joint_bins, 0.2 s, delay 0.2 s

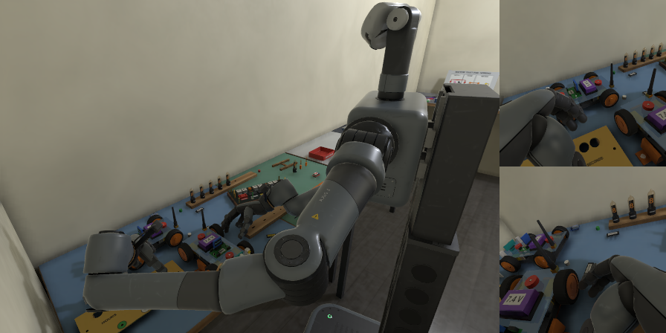R joints 15 12 -67 100 -20 -52 124, 447 189 42, 12 80 -58, 95 -27 -18, 67, tips 17 5 123, 27 89 125, 6 89 124, -13 40 67. L joints 4 72 -7 66 -60 69 138, 503 468 122, -15 -44 -89, -95 32 0, 68, tips 17 -4 124, 27 -89 124, 6 -88 124, -13 -40 66. Torso joints 680. Base. Camera 7 802 632, 46 -78 -42, -87 -50 -4

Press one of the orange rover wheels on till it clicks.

127 127 127 129 127 127 128 178 128 128 128 128 128 128 128 128 128 128 128 128 128 128 128 127 128 128 127 180 128 128 128 128 128 128 128 128 128 128 128 128 128 128 128 128
